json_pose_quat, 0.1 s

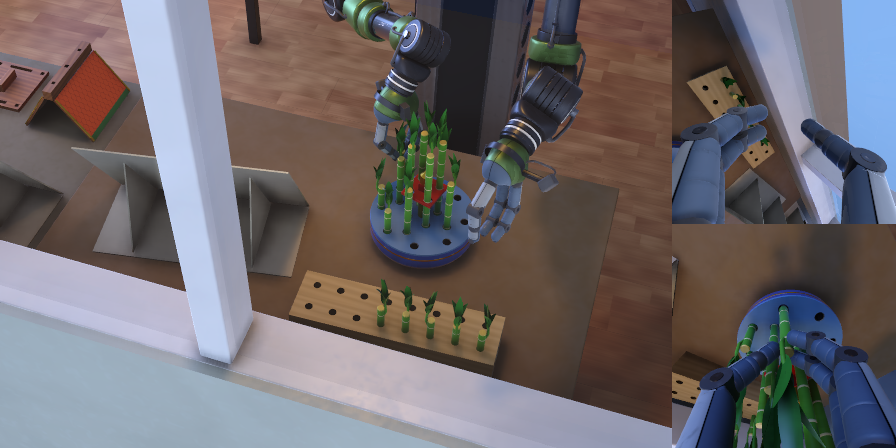R 363 1 169, 10 14 -98, -76 65 2, 5, tips 0 -12 146, 12 12 147, -12 10 147. L 683 257 388, 54 -7 -84, 78 -33 53, 34, tips 0 26 145, 12 -24 146, -12 -25 147. Base. Camera 1700 464 1602, -59 -27 -76, -39 92 -2
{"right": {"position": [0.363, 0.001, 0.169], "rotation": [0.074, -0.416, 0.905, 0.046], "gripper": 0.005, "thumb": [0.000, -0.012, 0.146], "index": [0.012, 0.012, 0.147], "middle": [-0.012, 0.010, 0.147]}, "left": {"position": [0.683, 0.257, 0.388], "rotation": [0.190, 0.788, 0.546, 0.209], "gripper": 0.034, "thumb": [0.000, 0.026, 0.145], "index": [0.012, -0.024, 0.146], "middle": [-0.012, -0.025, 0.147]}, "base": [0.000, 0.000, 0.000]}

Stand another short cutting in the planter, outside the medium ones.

{"right": {"position": [0.363, 0.002, 0.146], "gripper": 0.000, "thumb": [0.000, -0.009, 0.145], "index": [0.012, 0.010, 0.147], "middle": [-0.012, 0.008, 0.146]}, "left": {"index": [0.012, -0.025, 0.146], "middle": [-0.012, -0.025, 0.146]}}
